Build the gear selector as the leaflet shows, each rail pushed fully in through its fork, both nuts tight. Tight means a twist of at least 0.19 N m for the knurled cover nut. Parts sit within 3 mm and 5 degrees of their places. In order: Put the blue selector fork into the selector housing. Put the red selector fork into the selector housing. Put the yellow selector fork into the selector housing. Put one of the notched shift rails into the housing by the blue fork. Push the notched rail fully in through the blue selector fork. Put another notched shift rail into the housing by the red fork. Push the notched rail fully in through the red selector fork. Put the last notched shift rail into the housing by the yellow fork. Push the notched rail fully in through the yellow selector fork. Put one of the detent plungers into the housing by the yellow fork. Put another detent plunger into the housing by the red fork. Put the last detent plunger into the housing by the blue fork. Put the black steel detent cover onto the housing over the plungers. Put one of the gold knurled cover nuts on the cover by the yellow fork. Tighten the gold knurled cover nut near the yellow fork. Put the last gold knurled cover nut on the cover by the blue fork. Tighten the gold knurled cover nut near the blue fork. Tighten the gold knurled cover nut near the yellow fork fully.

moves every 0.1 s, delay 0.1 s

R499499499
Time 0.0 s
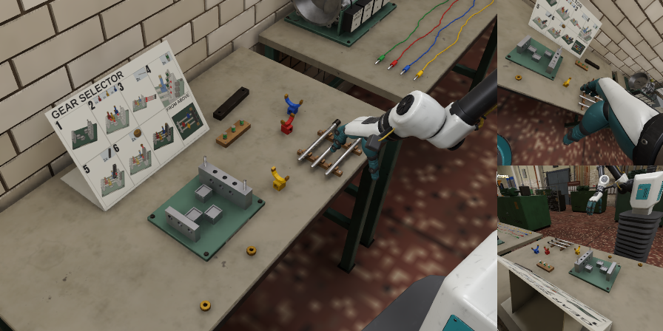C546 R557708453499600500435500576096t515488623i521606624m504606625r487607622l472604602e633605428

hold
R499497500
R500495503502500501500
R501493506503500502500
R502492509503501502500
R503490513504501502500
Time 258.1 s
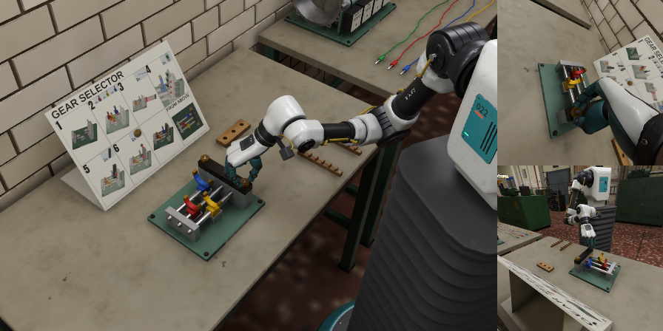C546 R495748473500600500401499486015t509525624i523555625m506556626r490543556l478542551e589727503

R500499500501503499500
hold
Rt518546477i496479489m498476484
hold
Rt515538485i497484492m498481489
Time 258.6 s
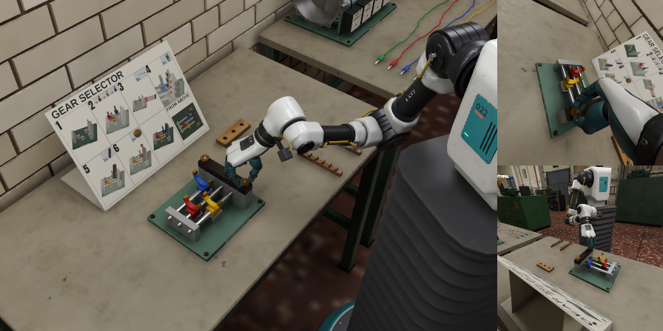C546 R495748473500600500401500488015t510525624i525554625m506556625r490543556l478542551e589727502

Rt504513497i498494498m500493497
R500499498t498499500i498501500m500501500
Rt498497499i497504500m500504500
Rt499495499i498505500m499505500
Rt504492500i500516500m500516500r500498504l500498504
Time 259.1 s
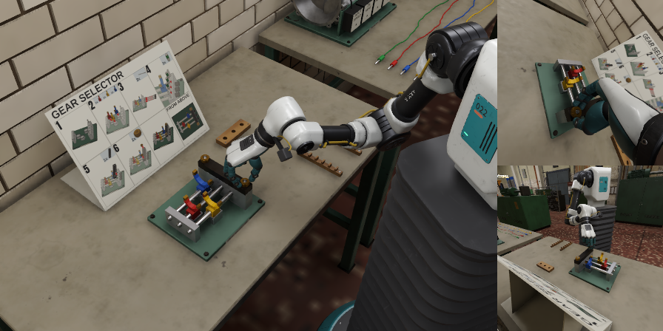C546 R494748473500600500401500488022t508522623i524558625m507560625r490543556l478542551e589728501

Rt505495501i499515500m499513500r500499503l500499503
Rt505502501i500509500m500508500r500498506l501498506
Rl501499503
Rt502505500l500500503
R502498499r500500502l500500502
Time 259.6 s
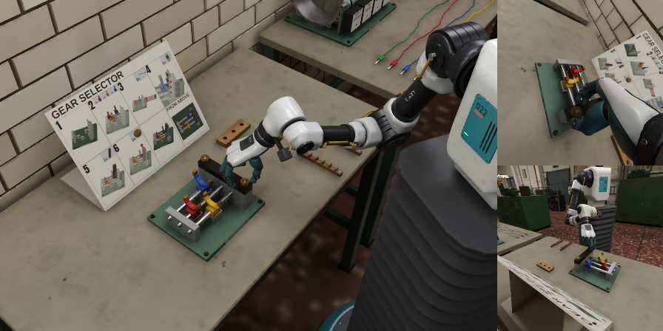C546 R494748473500600500401500488036t514521624i523571625m506572626r490540562l478540557e589728501

R503497499r500500502
R504495499r500500502l501500502
R504488500r500500502
R505481500r500500502l500500501
R508471502
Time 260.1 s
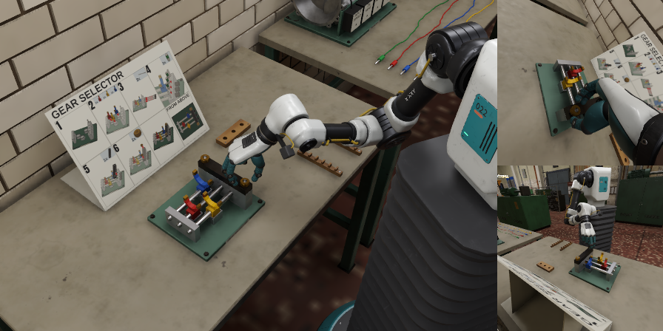C546 R496744473500600500401500488035t515522624i524571625m506572626r490540565l479540559e589727504

R512463503
R517458505500500500500
R519460506
R517469505
R511480502
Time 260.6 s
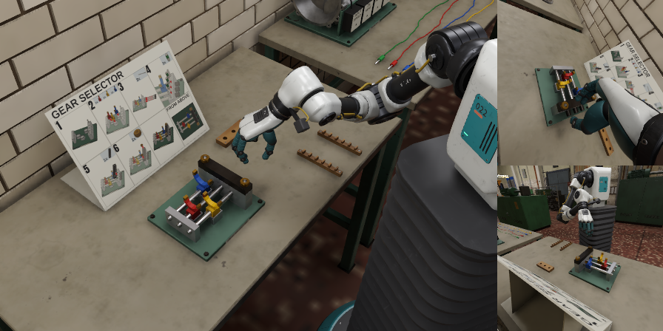C546 R504726477500600500401500488034t515522624i524571625m506572626r490540566l478539559e585716522

R506490499
hold
R500498497
hold
hold
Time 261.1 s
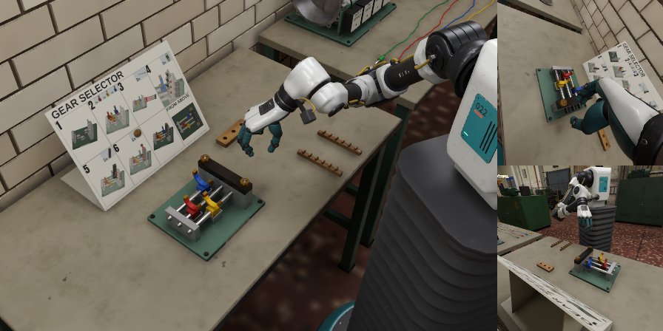C546 R505723477500600500401500488034t515522624i524571625m506572626r490540566l478539559e584712526

hold
hold
hold
hold
hold
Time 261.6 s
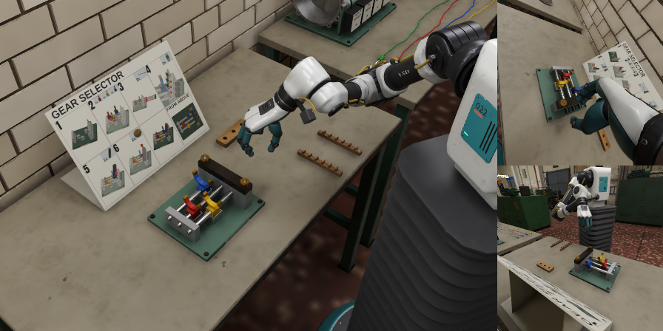C546 R505723477500600500401500488034t515522624i524571625m506572626r490540566l478539559e584712526

hold
hold
